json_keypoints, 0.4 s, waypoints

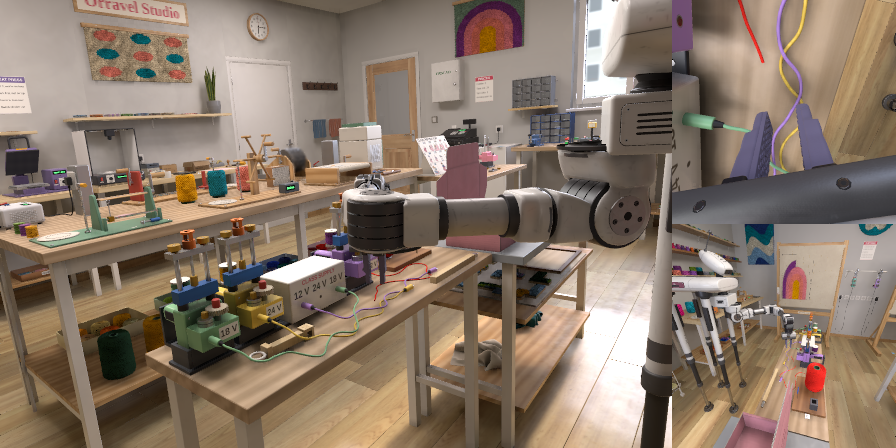R 701 -154 79, 2 -5 -100, -99 -17 -1, 24. Camera 288 826 445, 45 -87 -21, -89 -45 -7
{"arm": {"points": [698.6, -147.8, 198.8, 722.2, -150.6, 79.2, 679.3, -157.8, 78.8]}}

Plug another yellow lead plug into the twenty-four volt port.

{"arm": {"points": [666.2, -260.9, 183.6, 687.0, -271.3, 63.9, 644.0, -264.5, 63.7]}}
